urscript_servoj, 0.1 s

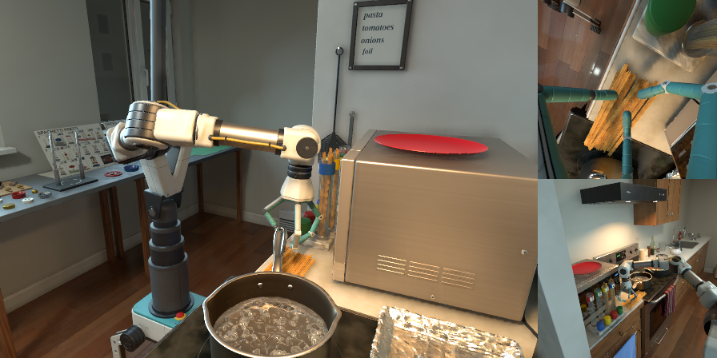R joints 118 35 -120 67 -70 86 -152, 659 -244 946, -4 -7 -100, 100 -5 -4, 36, tips 0 -24 167, 22 13 168, -21 12 167. Torso joints 277. Base. Camera 949 -994 1384, -41 86 -29, 90 44 2
servoj([2.0591, 0.6194, -2.0930, 1.1665, -1.2180, 1.5066, -2.6464])
rq_move(202)
set_thumb([0.000, -0.024, 0.167])
set_index([0.022, 0.013, 0.168])
set_middle([-0.021, 0.012, 0.167])
set_torso([0.277])
set_base([0.000, 0.000, 0.0000])

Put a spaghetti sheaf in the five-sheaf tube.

servoj([2.0384, 0.6263, -2.0846, 1.1610, -1.2132, 1.4771, -2.6372])
rq_move(212)
set_thumb([0.000, -0.021, 0.167])
set_index([0.019, 0.011, 0.167])
set_middle([-0.018, 0.010, 0.167])
